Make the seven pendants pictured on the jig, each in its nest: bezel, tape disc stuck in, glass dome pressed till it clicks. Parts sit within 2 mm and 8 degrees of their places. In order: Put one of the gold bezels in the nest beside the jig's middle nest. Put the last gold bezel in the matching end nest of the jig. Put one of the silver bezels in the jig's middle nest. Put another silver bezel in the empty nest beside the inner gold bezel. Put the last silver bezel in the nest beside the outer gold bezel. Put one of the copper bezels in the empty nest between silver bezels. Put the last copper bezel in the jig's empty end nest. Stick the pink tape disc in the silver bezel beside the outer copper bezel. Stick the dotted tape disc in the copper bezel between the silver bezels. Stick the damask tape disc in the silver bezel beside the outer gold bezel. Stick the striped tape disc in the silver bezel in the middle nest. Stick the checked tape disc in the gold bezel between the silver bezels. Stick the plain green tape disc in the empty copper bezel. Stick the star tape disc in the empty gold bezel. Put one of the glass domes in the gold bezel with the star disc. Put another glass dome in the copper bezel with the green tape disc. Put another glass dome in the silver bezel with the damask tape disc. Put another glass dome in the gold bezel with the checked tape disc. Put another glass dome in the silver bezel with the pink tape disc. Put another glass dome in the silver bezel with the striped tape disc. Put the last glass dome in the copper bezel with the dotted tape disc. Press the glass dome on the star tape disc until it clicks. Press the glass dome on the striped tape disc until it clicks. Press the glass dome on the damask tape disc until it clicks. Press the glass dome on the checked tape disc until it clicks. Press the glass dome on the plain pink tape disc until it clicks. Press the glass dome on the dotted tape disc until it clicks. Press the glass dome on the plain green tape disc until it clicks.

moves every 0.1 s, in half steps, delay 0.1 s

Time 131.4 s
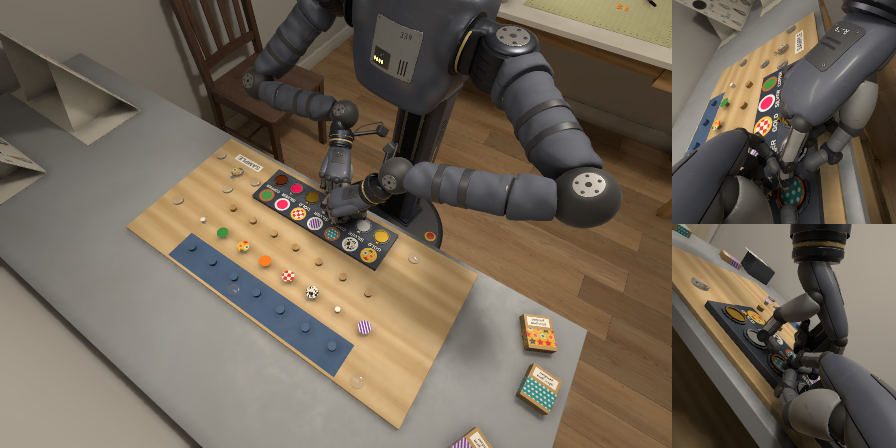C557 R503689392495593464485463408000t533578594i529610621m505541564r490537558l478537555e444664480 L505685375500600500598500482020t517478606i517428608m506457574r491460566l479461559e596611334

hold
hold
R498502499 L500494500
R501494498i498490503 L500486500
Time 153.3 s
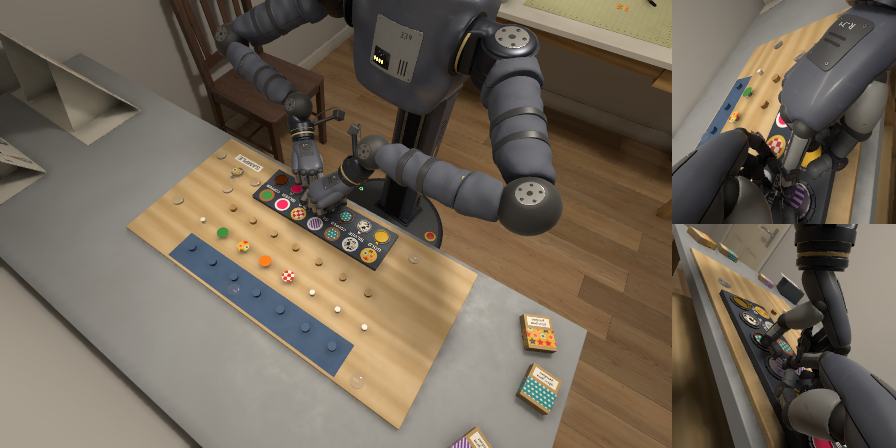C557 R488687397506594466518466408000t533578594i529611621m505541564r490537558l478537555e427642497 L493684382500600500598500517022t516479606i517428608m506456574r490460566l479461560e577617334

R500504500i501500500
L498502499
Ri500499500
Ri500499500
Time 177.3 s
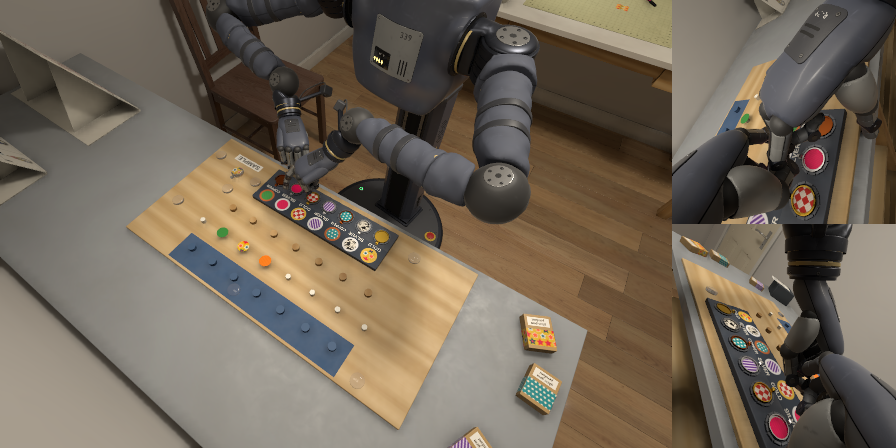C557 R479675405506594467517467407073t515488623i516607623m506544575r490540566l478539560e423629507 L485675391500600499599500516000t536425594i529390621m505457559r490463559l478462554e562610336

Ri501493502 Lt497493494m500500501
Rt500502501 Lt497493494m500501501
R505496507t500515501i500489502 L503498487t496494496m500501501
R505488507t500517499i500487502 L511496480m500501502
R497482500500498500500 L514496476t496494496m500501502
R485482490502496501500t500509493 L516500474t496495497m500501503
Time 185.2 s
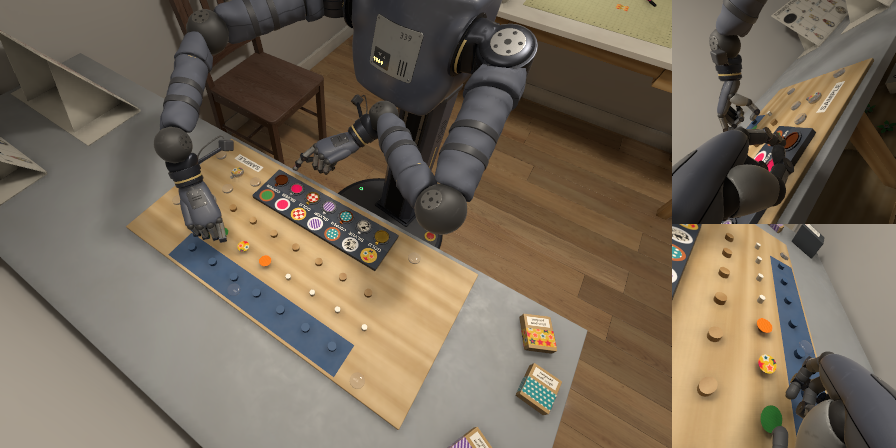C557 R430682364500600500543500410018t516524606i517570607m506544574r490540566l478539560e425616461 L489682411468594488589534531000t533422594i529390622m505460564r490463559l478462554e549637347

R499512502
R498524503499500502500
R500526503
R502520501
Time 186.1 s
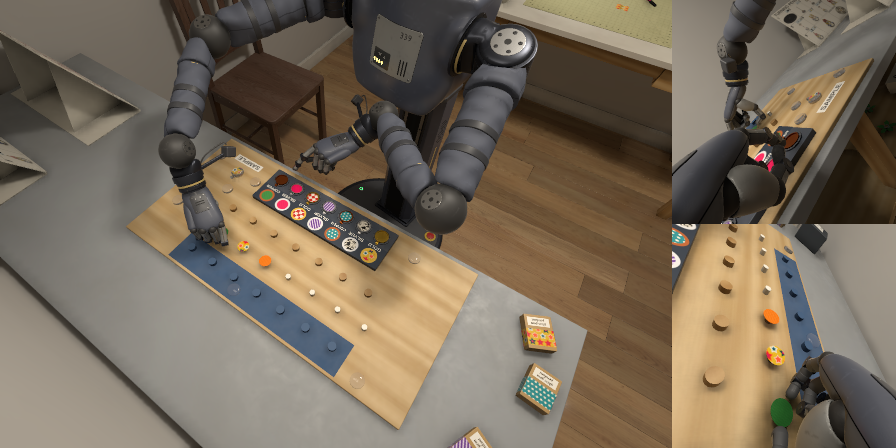C557 R430687365499600500543500410017t517525606i517569607m506544574r490540566l478539560e425619461 L489682411468594488589534531000t533422594i529390622m505460564r490463559l478462554e549637347

hold
Ri500496500
Rt500498500i500499500
Ri500499499m501500498r500500499l500500499
Rt500500499i500498499m501500497r500500498l500500498
Rl501500497
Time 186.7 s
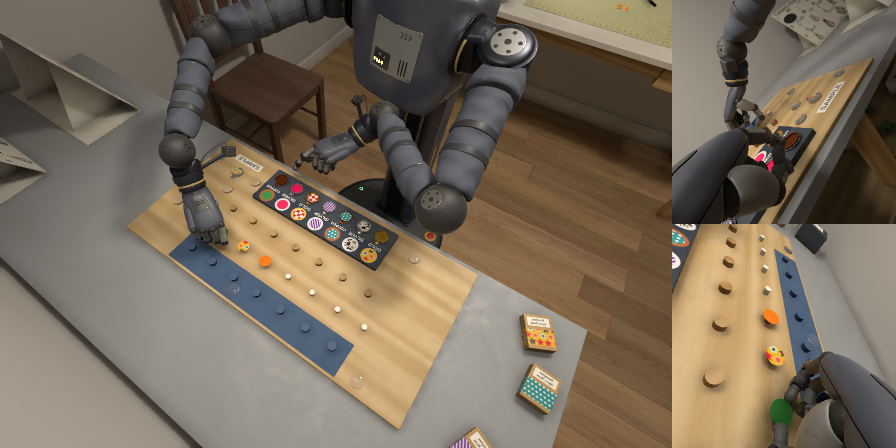C557 R430687365499600500543500410013t517527606i517566607m506543573r490540565l478539559e425619461 L489682411468594488589534531000t533422594i529390622m505460564r490463559l478462554e549637347

Rm500500498r499500498
Ri500498500
hold
hold
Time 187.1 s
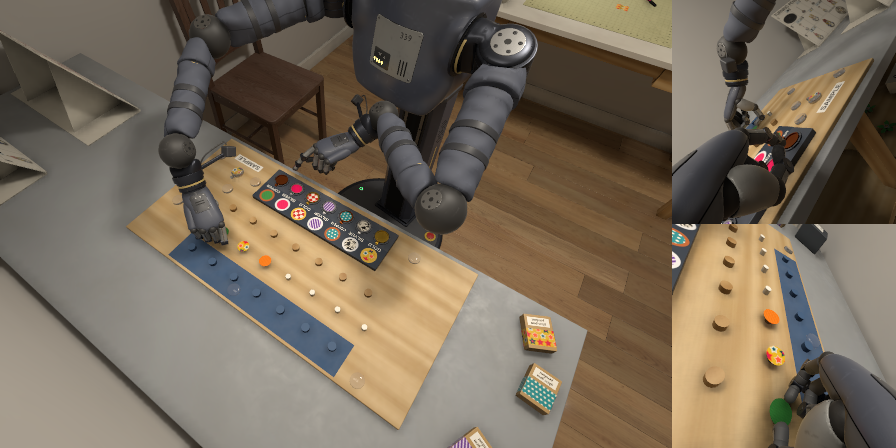C557 R430687365499600500543500410011t517528606i518565607m506543571r490540563l479539557e425619462 L489682411468594488589534531000t533422594i529390622m505460564r490463559l478462554e549637347

R500488500i500498500
R500474500
R508470506t500501500
R518480519501502498500
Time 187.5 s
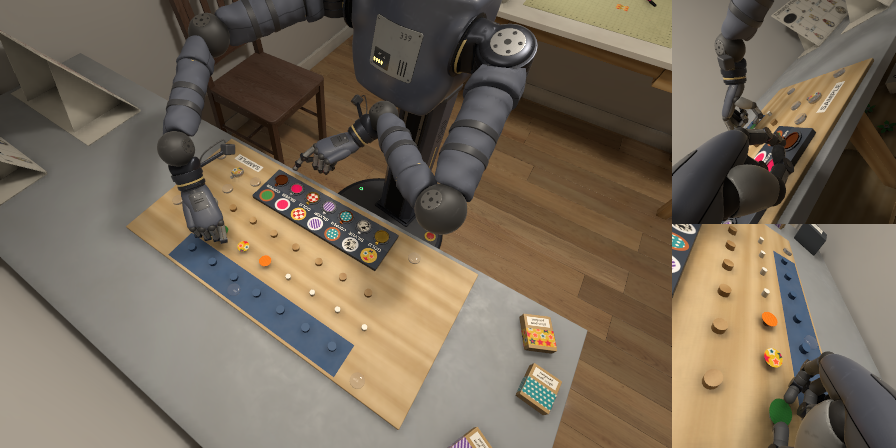C557 R430684365499600500543500410011t517528606i518564608m506543570r490540563l479539557e424617463 L489682411468594488589534531000t533422594i529390622m505460564r490463559l478462554e549637347

R532488543
R549492564500504500500t500501500e477472564
R560494578500504500500t500501500i501498499e478464569
R568494585500504500500
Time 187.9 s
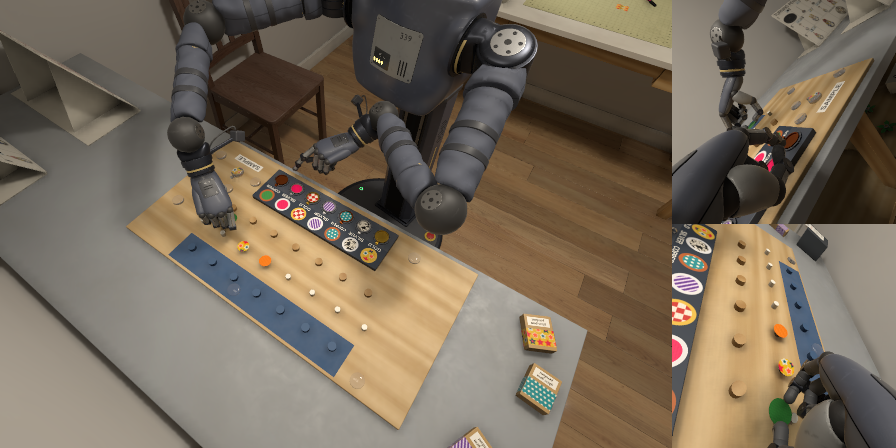C557 R439682375500600500541500409010t518528606i518564608m506543570r490540563l479539557e420611474 L489682411468594488589534531000t533422594i529390622m505460564r490463559l478462554e549637347

R570498586501506498500
R570502586501506498500
R567504583501504498500
R562506580501504498500
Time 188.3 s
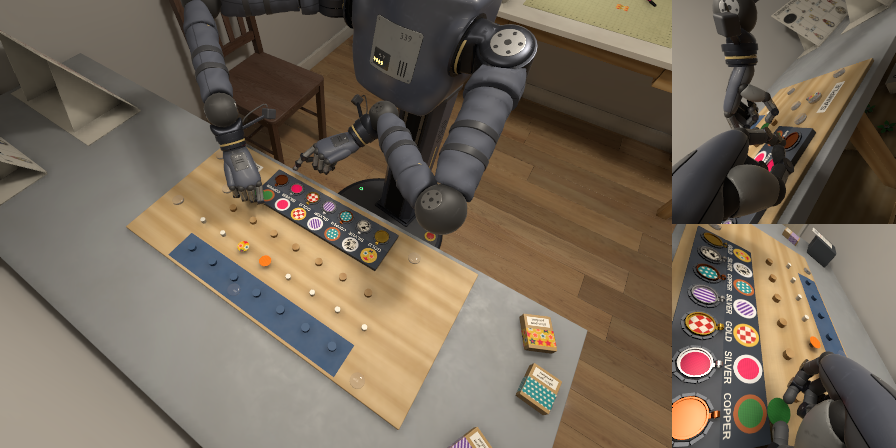C557 R453681394499600500537500407010t518529606i518563608m506543570r490540563l479539557e418608489 L489682411468594488589534531000t533422594i529390622m505460564r490463559l478462554e549637347

R550508563
R533508539500502500500
R516510518e501504508
R505510507e500498500
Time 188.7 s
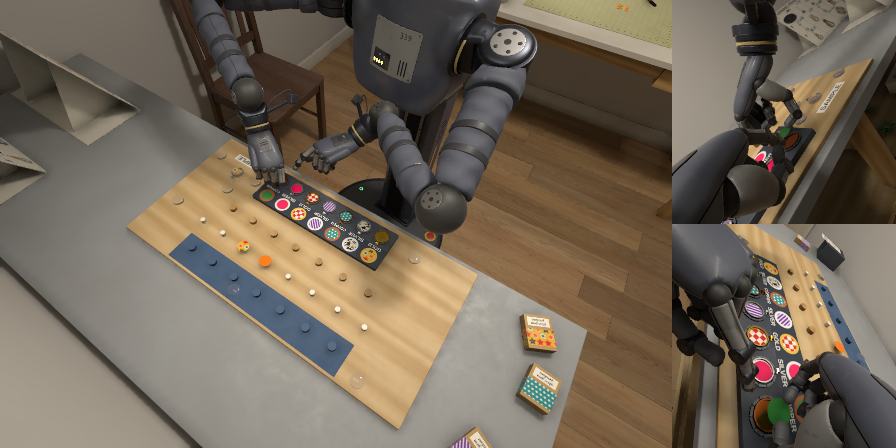C557 R463683405500600499535500406010t518529606i518563608m506543570r490540563l479539557e418610495 L489682411468594488589534531000t533422594i529390622m505460564r490463559l478462554e549637347

R502506501501500498500
hold
R500500500
hold
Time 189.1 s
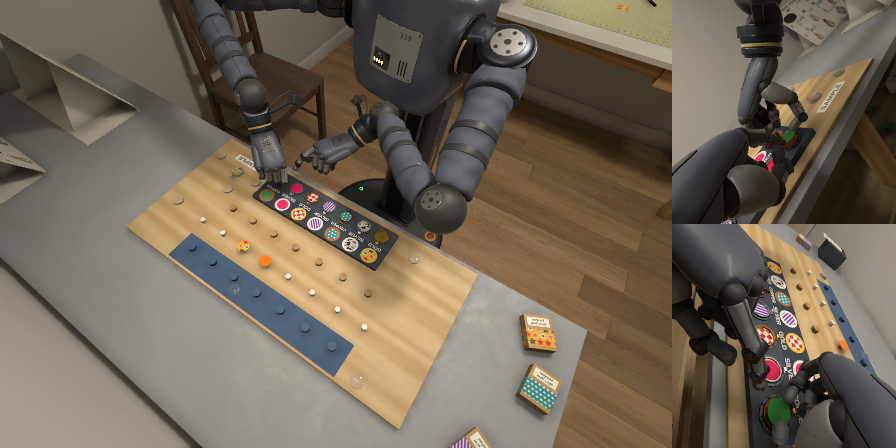C557 R463684406500600500535500406010t518529606i518563608m506543570r490540563l479539557e418610495 L489682411468594488589534531000t533422594i529390622m505460564r490463559l478462554e549637347

hold
R501500498i500499500 L489502494
R500500497t500499500i500501500 L476506489
R499500494t500498500i500502500 L464508484
R500500490t500496500i500504500 L462510483502500501500
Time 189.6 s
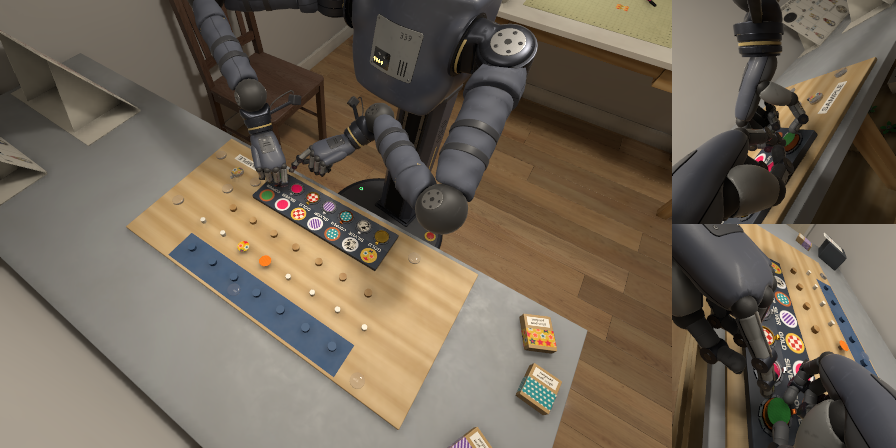C557 R463684405500600500535500406010t517528606i518563607m506543570r490540563l479539557e418610494 L484683409468594488589534531000t533422594i529390622m505460564r490463559l478462554e549636347

R500500490t499495500i499505500 L470510486e497490498
R501502493t499492502i499508500m500500501r500500501l500500501 L482508491
R501500496t499494501i499505500m500500502r500500502l500500502 L492508497
Rt499495500m500500503 L498510499
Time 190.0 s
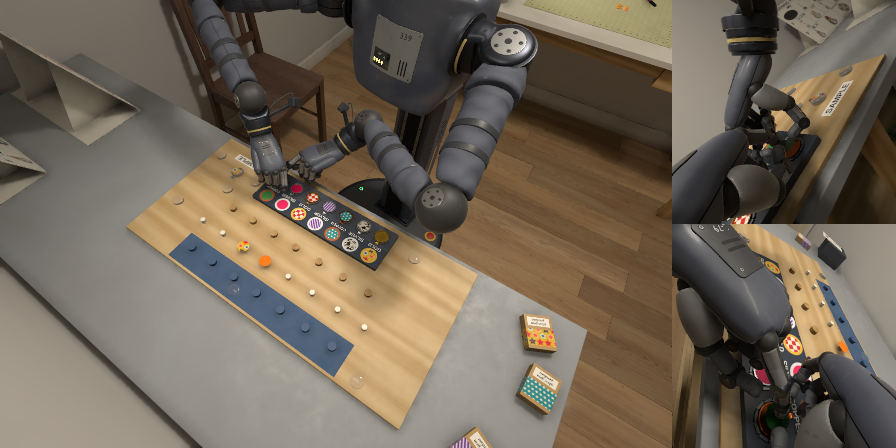C557 R463684403500600500535500406021t517521607i517571607m506543571r490540564l479539558e418610493 L480685407468594488588534532000t533422594i529390622m505460564r490463559l478462554e549635347

Rr500500502l500500502 L500510500
Rt500499499m500500502 L500508500
L500506500
Rt500501499
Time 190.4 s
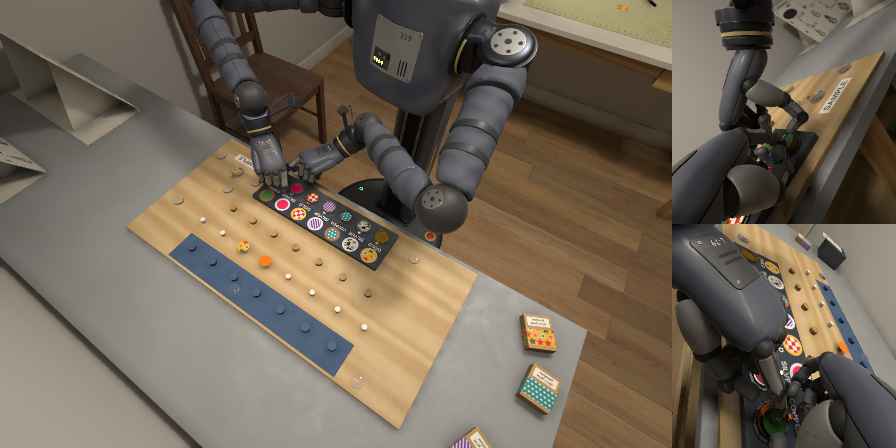C557 R463684403500600500535500406024t516519606i517571607m506543574r490540566l478539559e418610492 L480687407468594488588534532000t533422594i529390622m505460564r490463559l478462554e549636347

Rt500501500
Rt501502500
hold
hold
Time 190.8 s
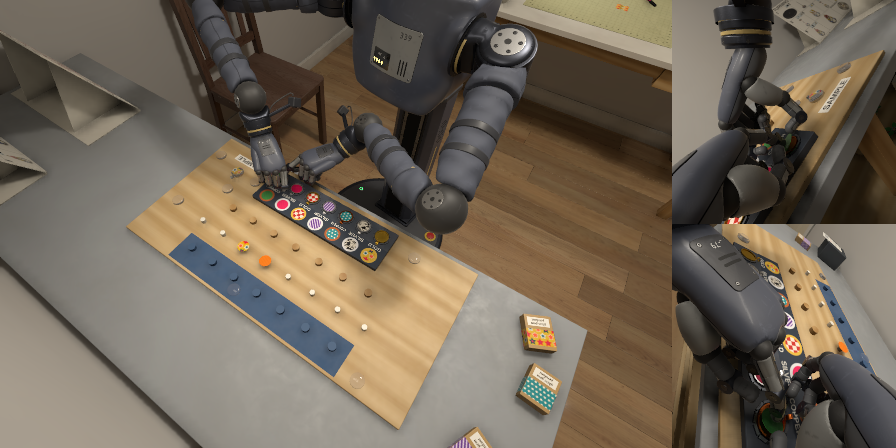C557 R463684403500600500535500406022t517521606i517571607m506543574r490540566l478539559e418610492 L480687407468594488588534532000t533422594i529390622m505460564r490463559l478462554e549636347

Rt500501500
hold
R501500498 L501500498
R501502496 L504500495
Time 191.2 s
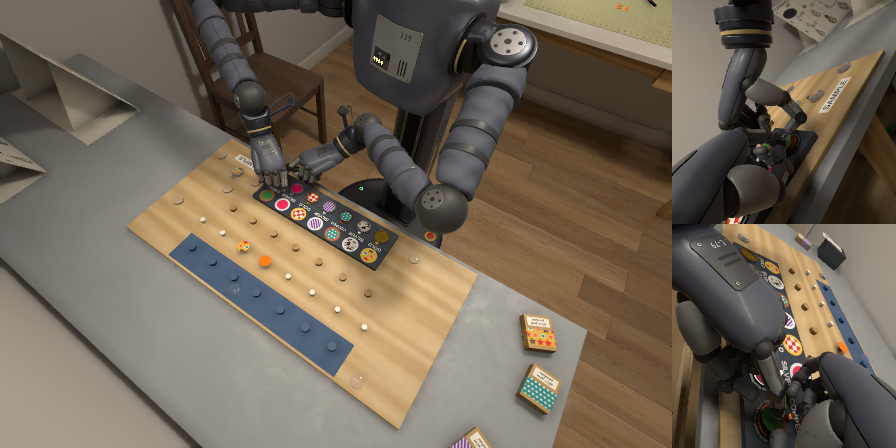C557 R463684403500600500535500406021t517522606i517571607m506543574r490540566l478539559e418610492 L480687407468594488588534532000t533422594i528390622m505460564r490463559l478462554e549636347

R501502496 L503500492
R501500496
R500502497t499500500
R500504500 L500502500
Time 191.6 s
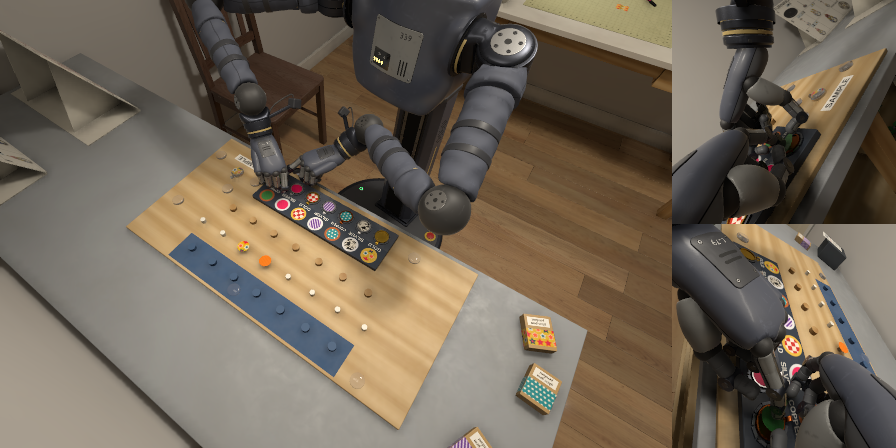C557 R463684402500600500535500406021t517522606i517571607m506543574r490540566l478539559e418610492 L480687406468594488588534532000t533422594i529390622m505460564r490463559l478462554e550636346

R500506503 L500504500
R500506503 L502504501
R500504500
R500502500
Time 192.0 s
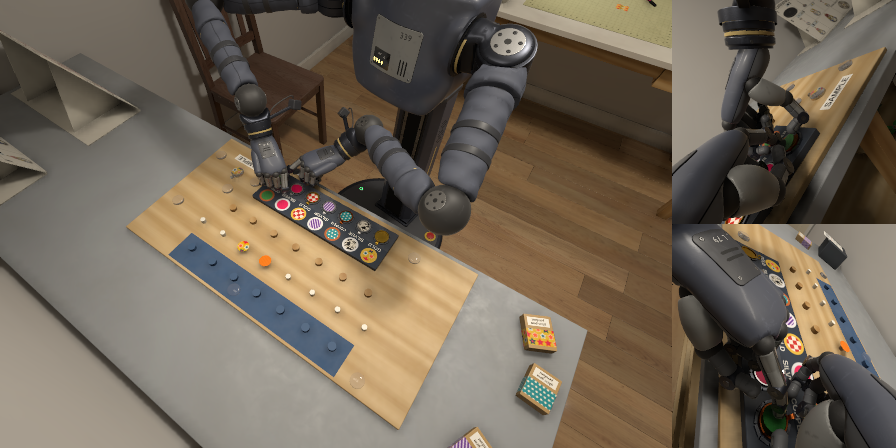C557 R463686403500600500535500406021t516522606i517571607m506543574r490540566l478539559e418611492 L480688406468594488588534532000t533422594i529390622m505460564r490463559l478462554e550636346

hold
hold
Rt501500501 L498508499
L497514498
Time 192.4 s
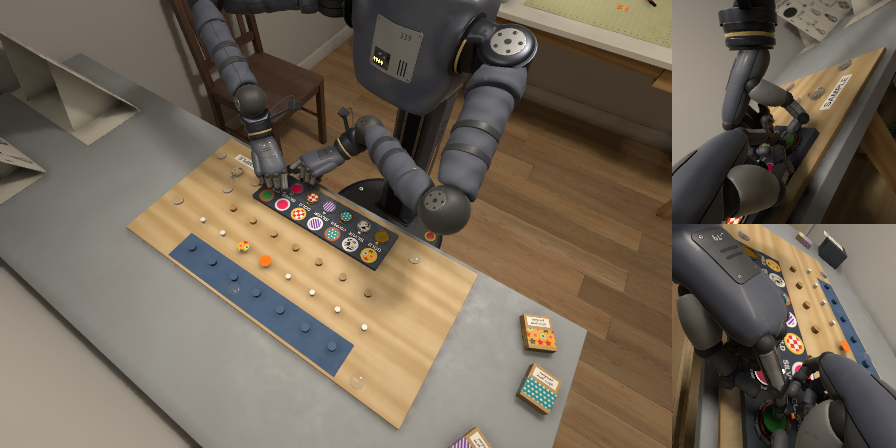C557 R463686403500600500535500406021t516522606i517571607m506543574r490540566l478539559e418611492 L480688406467594488588535532000t533422594i529390621m505460564r490463559l478462554e550637346

L498516496
R500498500 L501516496
L501514496
R499498502 L499512494i500505502
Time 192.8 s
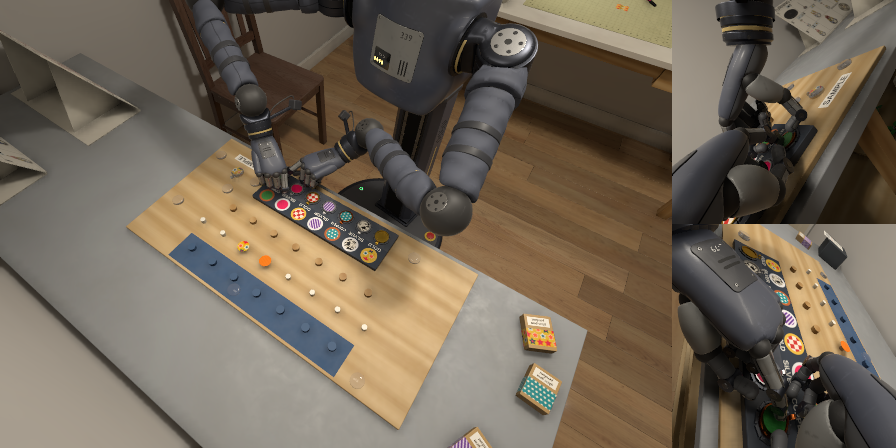C557 R463686403500600500535500406021t516522607i517571607m506543574r490540566l478539559e418611492 L480690406466593488588536531000t533422594i529386620m505460564r490463559l478462554e551638346

Rt502499499
R499498502 L498510496i499507503
R499498502 Li499507503
Rt501499499 L498510496i499508503
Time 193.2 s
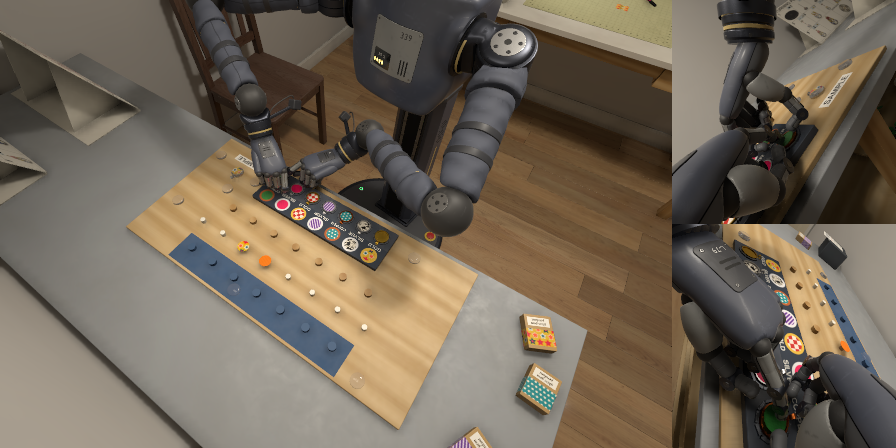C557 R463685403500600500535500406021t517522607i517571607m506543574r490540566l478539559e418611492 L480690405465593488588537531000t533422594i530386620m505460564r490463559l478462554e552638346

R499498502t501499499 Li498509503
Li498510503
R498496503
hold
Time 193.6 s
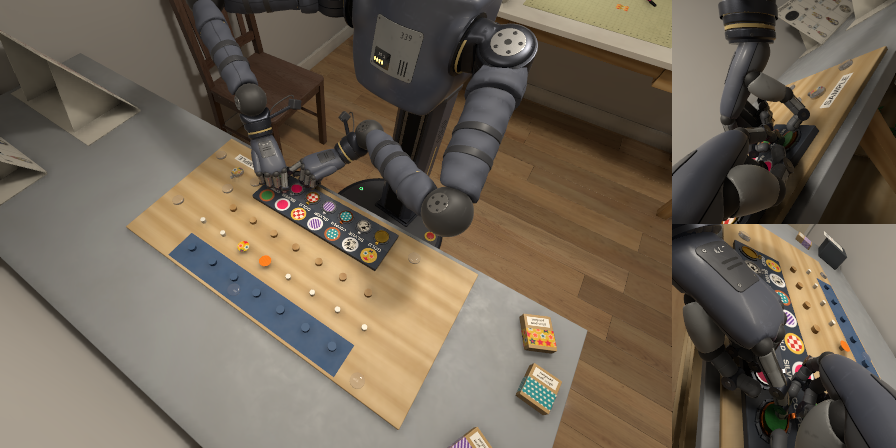C557 R463685403500600500535500406020t517522606i517571607m506543574r490540566l478539559e418611492 L480690405465593488588537531000t533422594i530388620m505460564r490463559l478462554e552638346

hold
Rt499501500 Li498509503
Li498509504
R497500500
R499500502 Li498510504
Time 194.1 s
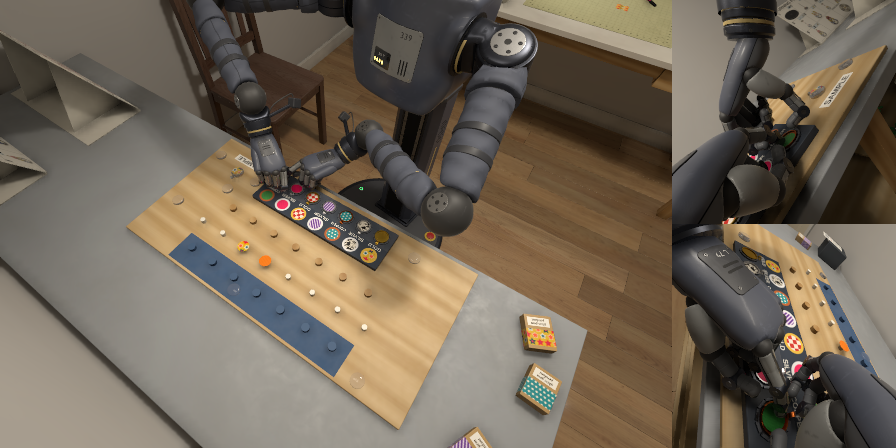C557 R463685404500600500535500406020t517522606i517571607m506543574r490540566l478539559e418610493 L480690405465593488588537531000t533422594i529388620m505460564r490463559l478462554e552638346

Li498511504
L500510497
R497502500 Li498511504
Li498511504
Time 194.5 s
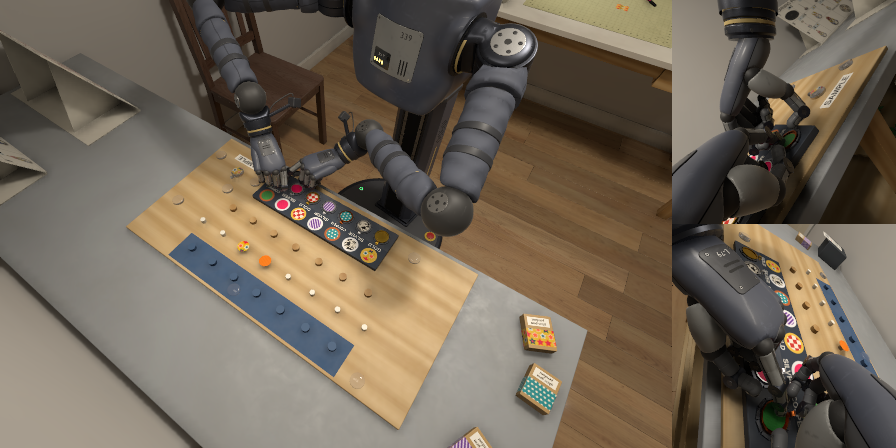C557 R463685404500600500535500406020t517522606i517571607m506543574r490540566l478539559e418610493 L479690405465593488588537531000t533422594i529389621m505460564r490463559l478462554e552638346

R499500502
hold
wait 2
Li498510503
hold
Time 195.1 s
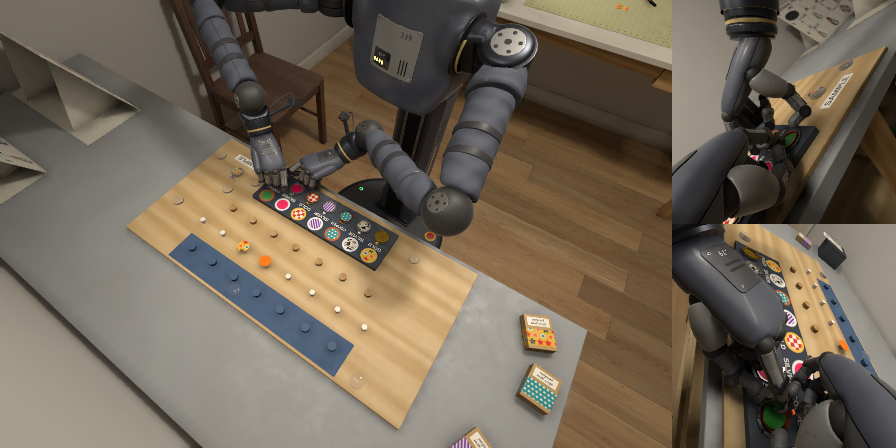C557 R463685404500600500535500406020t517522606i517571607m506543574r490540566l478539559e418610494 L479690405465593488588537531000t533422594i529389621m505460564r490463559l478462554e552638346

R498502499
Li498511503
R498502499
hold
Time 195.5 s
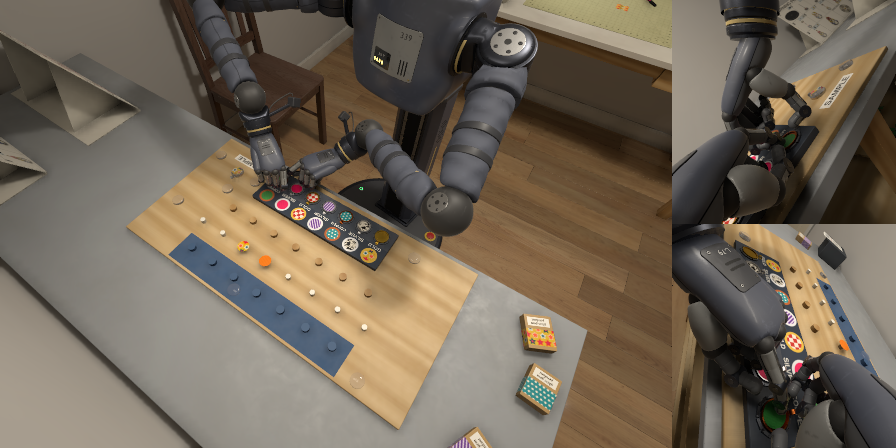C557 R462685404500600500535500406020t517522606i517571607m506543574r490540566l478539559e418610494 L479690405465593488588537531000t533422594i529390621m505460564r490463559l478462554e552638346

Li498511503
R498498499 L501510498
R498494499 L500502500i498512503e490490500
R498486499 L499492502
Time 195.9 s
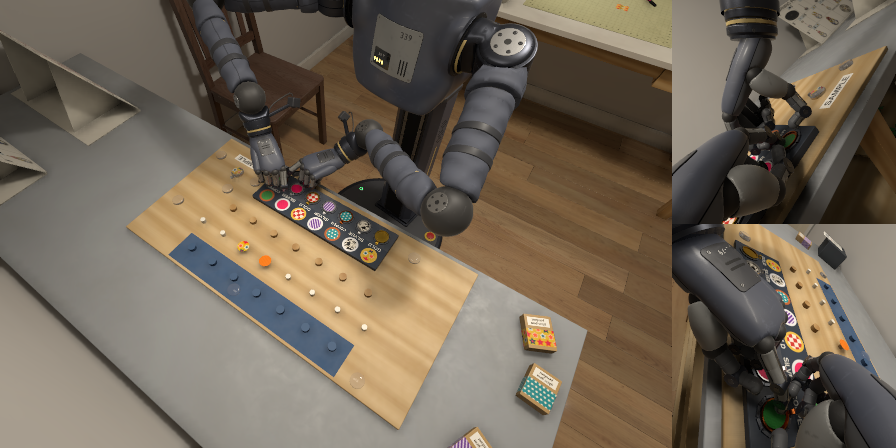C557 R462685404500600500535500406020t517522606i517571607m506543574r490540566l478539559e418610494 L479689405465593488588537531000t533422594i529390621m505460564r490463559l478462554e551637346

R500480500 L501490508i498511503
R501476498 L506492512i499510503
R499482492500504500500 L510506513i500506502
R492492481500506500500 L508520509
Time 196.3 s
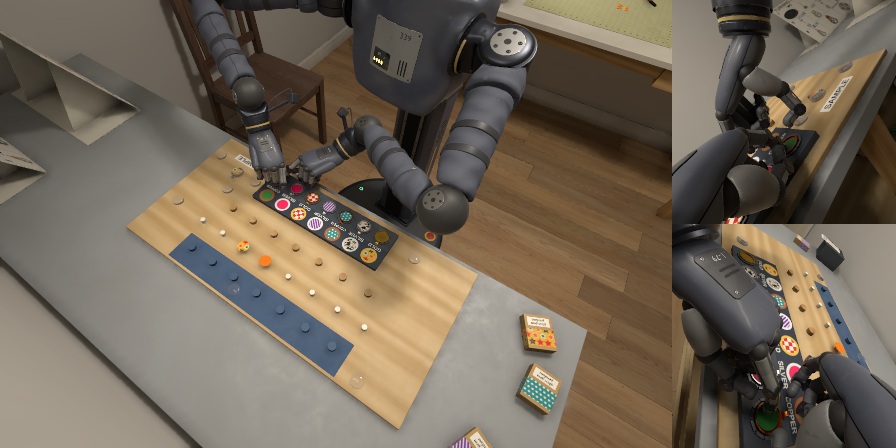C557 R462680404500600500535500406020t517522606i517571607m506543574r490540566l478539559e418608494 L480687407467594488588535532000t533422594i527399624m505460564r490463559l478462554e549637347

R487498464500512500500 L506524505i500504501
R481498449500518500500 L503522502i501503501
R476498443500520500500 L497508498i502503501
R474496439500522500500 L491492495e490484497
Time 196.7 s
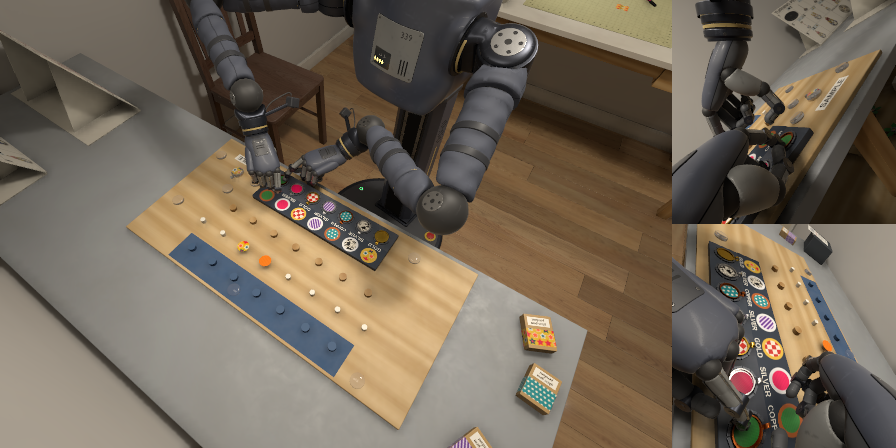C557 R459680396500600500525500403020t517522606i517571607m506543574r490540566l478539559e418609487 L481689408465593488587537532000t533422594i527392622m505460564r490463559l478462554e550639348

R476496437500522500500e505496448 L484488495i502504502
R477496439499522502500 L482492496
R477498439499522502500 L490506497
R479500440500522500500 L497520500i501498499
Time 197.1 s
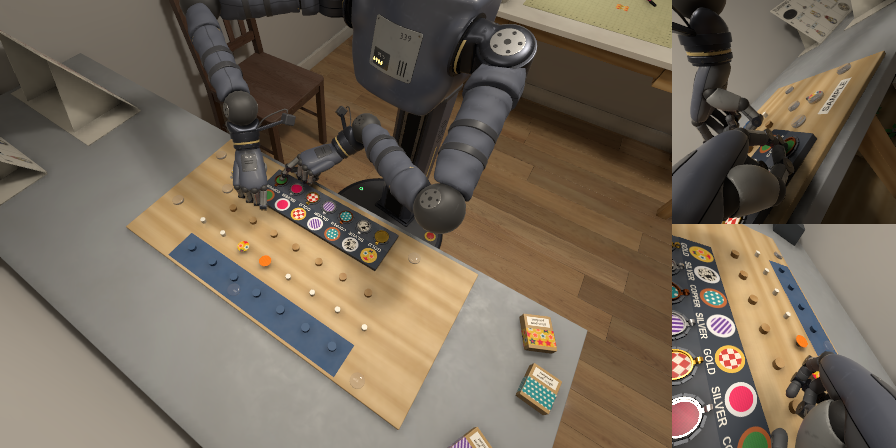C557 R454679382500600500509500400020t517522606i517571607m506543574r490540566l478539559e420609476 L478688407467594488588535532000t533422594i529396624m505460564r490463559l478462554e548636347

R477502439500522500500 L502524501i501497499
R477504439499522502500 L500520500i501500500
R476506437499522502500 L496510499i500501501
R474506439500522500500 L493500502i500503501
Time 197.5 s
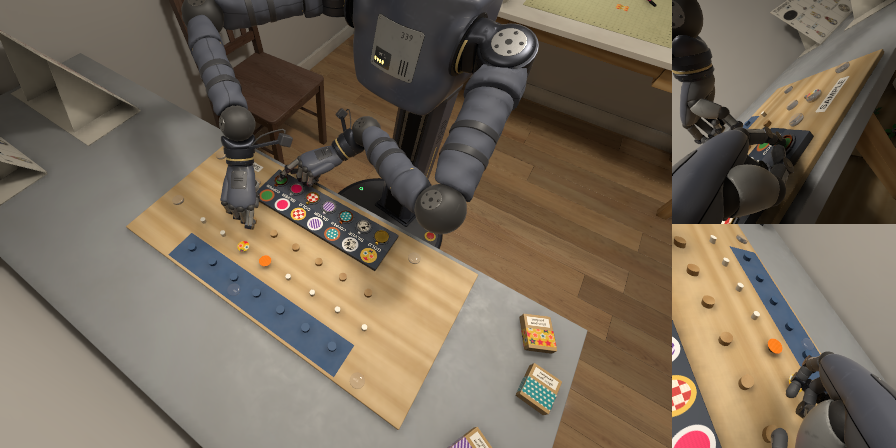C557 R450679369500600500492500400020t517522606i517571607m506543574r490540566l478539559e423612465 L478690407465593488588537531000t533422594i529389621m505460564r490463559l478462554e549638348

R478506441500520500500e521502448 L492496507i500503501
R480506448499518502500 L495494509i500504501
R487504462499514502500 L499490507
R492506478500510500500 L502484504
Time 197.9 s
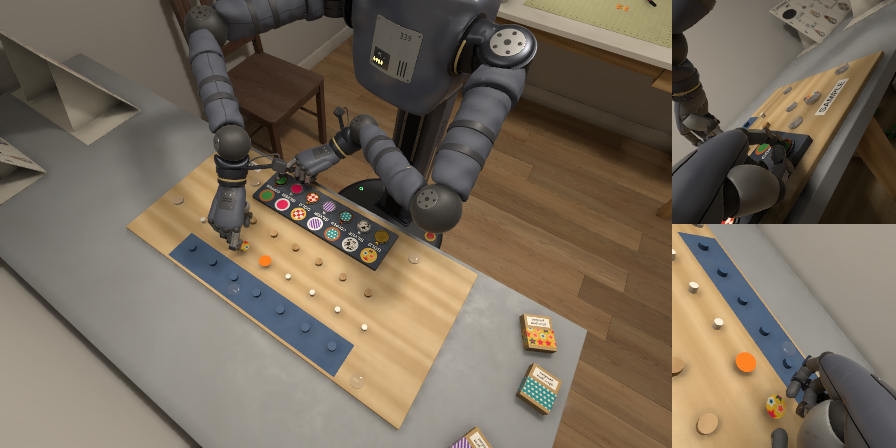C557 R445681357500600500478500402020t517522606i517571607m506543574r490540566l478539559e427613455 L477688409467594488588535532000t533422594i529391622m505460564r490463559l478462554e547638349

R495508491 L504476501i501500500e494482495
R498510496 L508474496i500498499
L514482486
R502502501 L522492469500502500500
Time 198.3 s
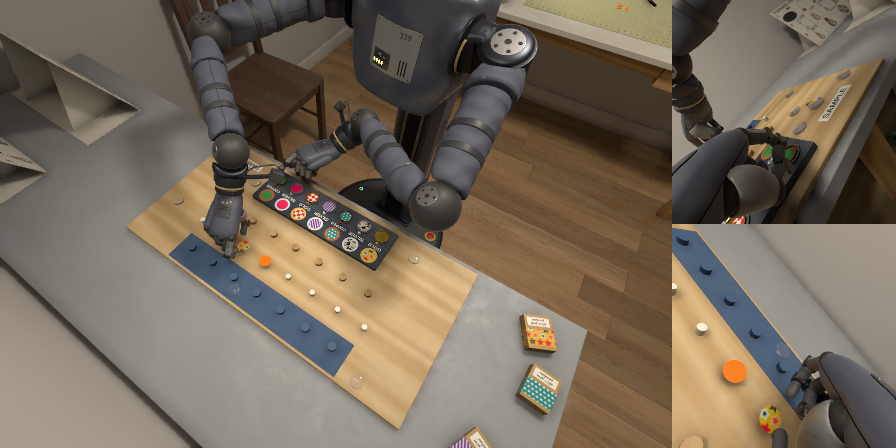C557 R444682355500600501475501403020t517522606i517571607m506543574r490540566l478539559e428614454 L478684408468594488588534531000t533422594i529391622m505460564r490463559l478462554e548634347

L539494444499504502500e571470459
L555494424499504502500e602458448
L566494414499506502500e627450450
L572494412499506502500e645450462
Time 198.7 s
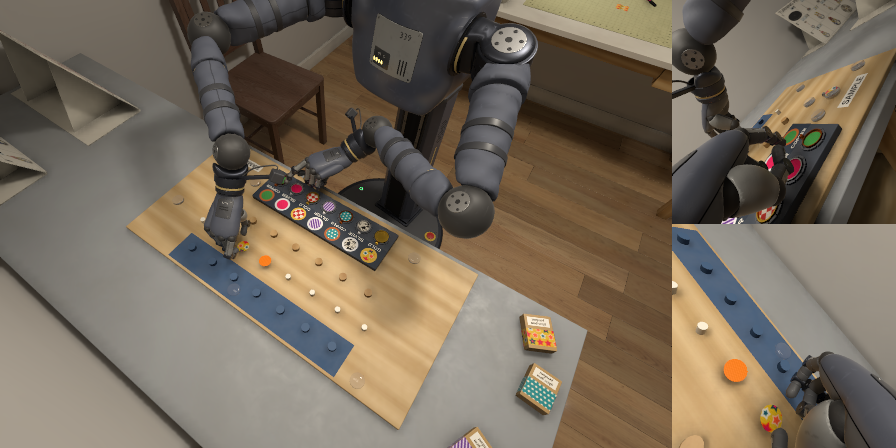C557 R444682355500600500475500403020t517522606i517571607m506543574r490540566l478539559e428614454 L487682395466594489589535529000t533422594i529390621m505460564r490463559l478462554e568626337

L577494418500506503500e655450478
L582496425500506503500e659450496
L588496434499506502500e667462518
L593496441499506502500e676476545
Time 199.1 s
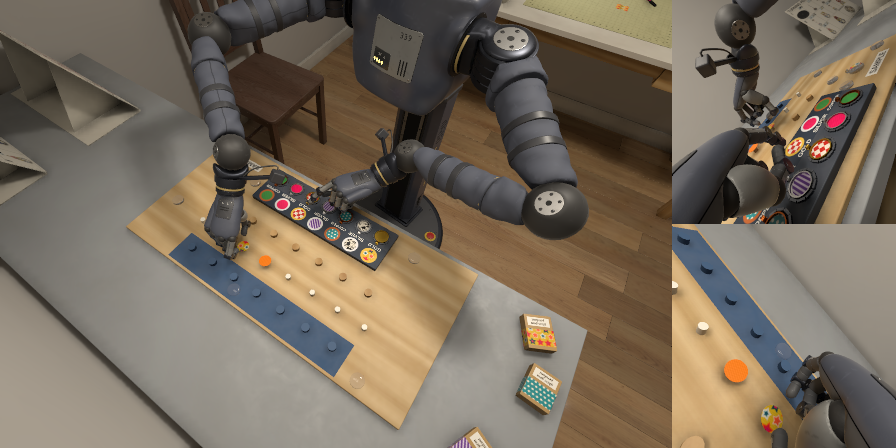C557 R444682355500600500475500403020t517522606i517571607m506543574r490540566l478539559e428614454 L504681378464593490590537524000t533422594i529390621m505460564r490463559l478462554e602617336

L599500449500506503500e674474567
L606500456500506503500e662464585
L610502465500506503500
L612502471499506502500
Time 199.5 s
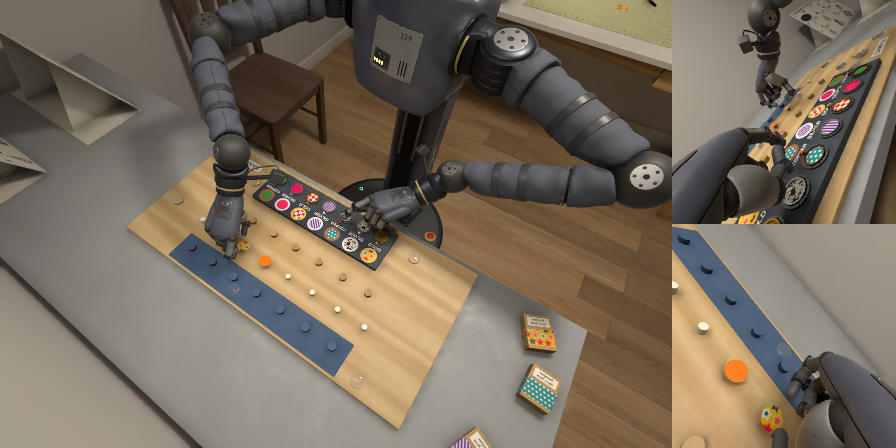C557 R444682355500600500475500403020t517522606i517571607m506543574r490540566l478539559e428614454 L526681367462592491590539520000t533422594i529390621m505460564r490463559l478462554e638610353

L611502476499506502500
L603504480500506503500
L578508488
L548510494
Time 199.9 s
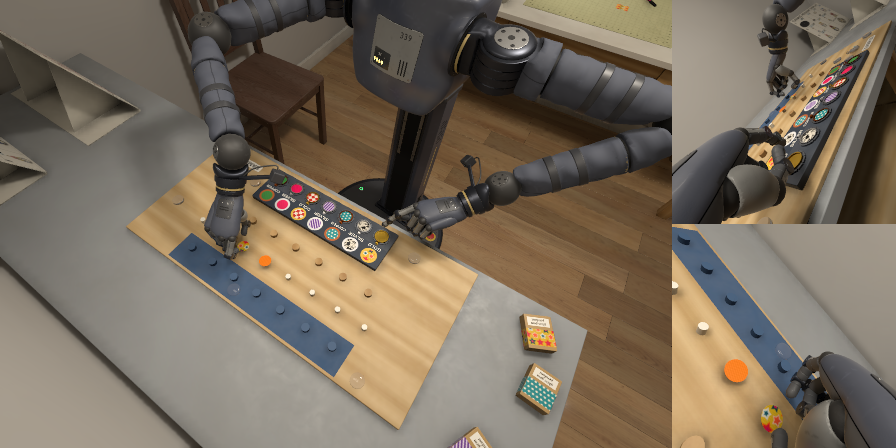C557 R444682355500600500475500403020t517522606i517571607m506543574r490540566l478539559e428614454 L549681362460591492590541516000t533422594i529390621m505460564r490463559l478462554e659608381

L522510497501502498500
L505510497
hold
hold
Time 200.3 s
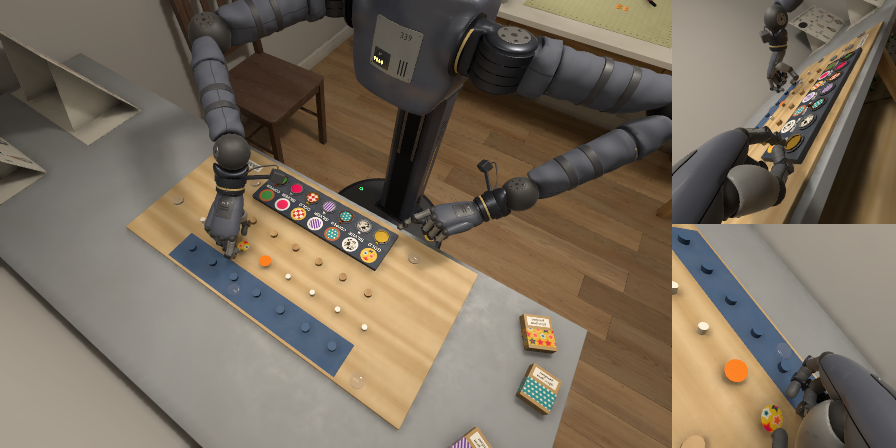C557 R444682355500600500475500403020t517522606i517571607m506543574r490540566l478539559e428614454 L553683362460591493590541515000t533422594i529390621m505460564r490463559l478462554e660610385

hold
hold
hold
R500512500t500501500i500499500
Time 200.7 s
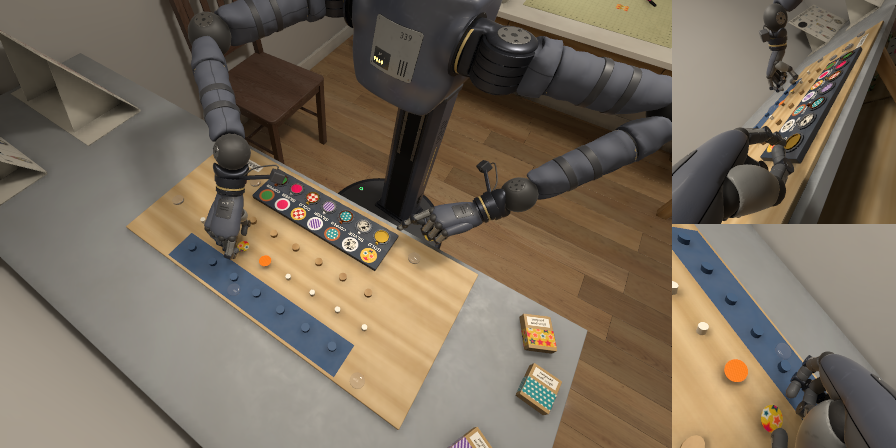C557 R444682355500600500475500403020t517522606i517571607m506543574r490540566l478539559e428614454 L553683362460591493590540515000t533422594i529390621m505460564r490463559l478462554e660610385

R502524501t500503500i500496499m500500498r500500499l501500499
R500526503t500501500i500499500m499500500r500500501l501500500
R499520502t500503500i500497499m500500499r500500499l501500499
R500510500499500502500t500500501i499501501m500500501r500500501l500500501
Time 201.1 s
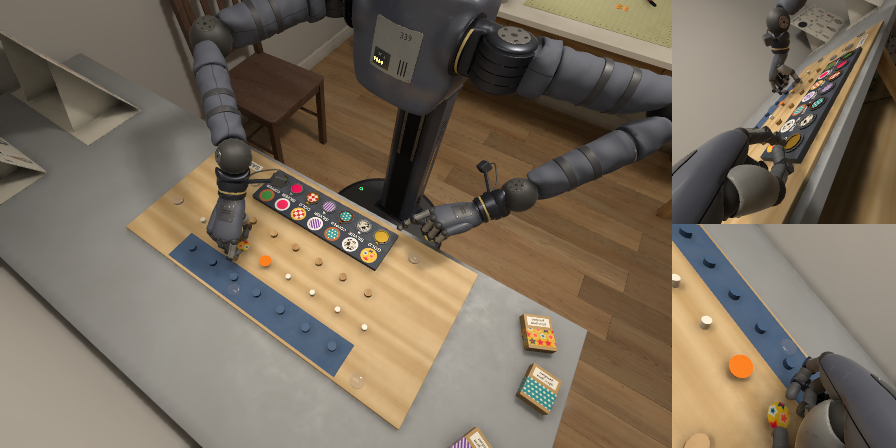C557 R444687355500600501475501403017t517524606i517569607m506543573r490540566l479539559e428617454 L553683362460591493590540515000t533422594i529390621m505460564r490463559l478462554e660610385

R500502500
Rt500499500
Ri500501500
hold
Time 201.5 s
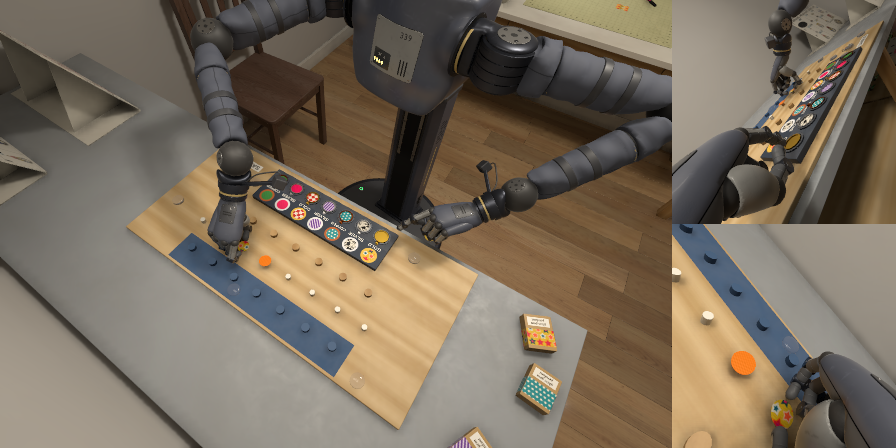C557 R444687355499600500475500403018t517524606i517570608m506543574r490540566l478539560e428617454 L553683362460591493590540515000t533422594i529390621m505460564r490463559l478462554e660610385

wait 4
Rt501505500i501495500
hold
Ri501495500
Rt500498500i500500499
R500500500t500498500i500500499m500500499r500500498l500500498
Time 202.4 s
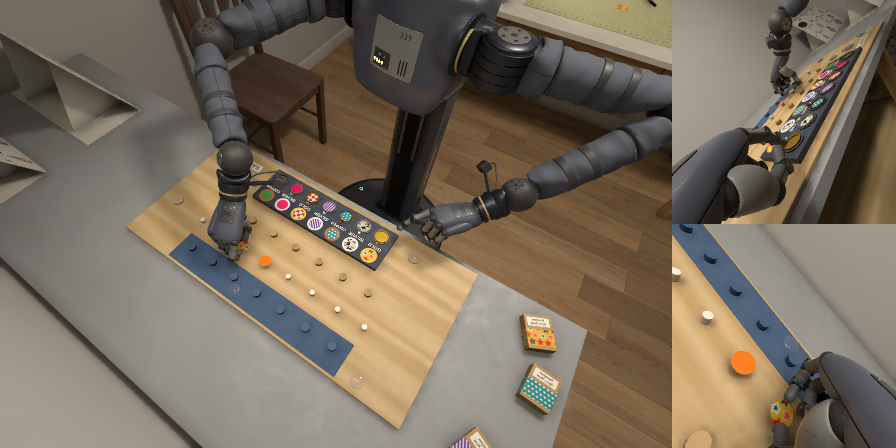C557 R444687355499600500475500403012t517528606i518566608m506543574r490540566l478539560e428617454 L553683362460591493590540515000t533422594i529390621m505460564r490463559l478462554e660610385

Rt500499500i500499500m500500498
Rm500500497r500500497l501500498
Ri500499500r500501498l501500498
R502496501t500502500i500499500m500500498
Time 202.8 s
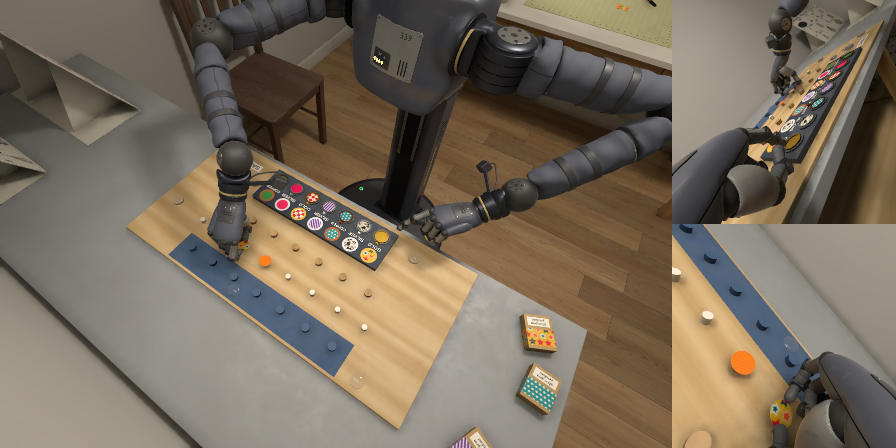C557 R444687355499600500475500403013t517526606i518565608m506543572r490540564l479539558e428617454 L553683362460591493590540515000t533422594i529390621m505460564r490463559l478462554e660610385

R500490500
R500482500i500499500r500500499
R500478500i500498499
R509482502
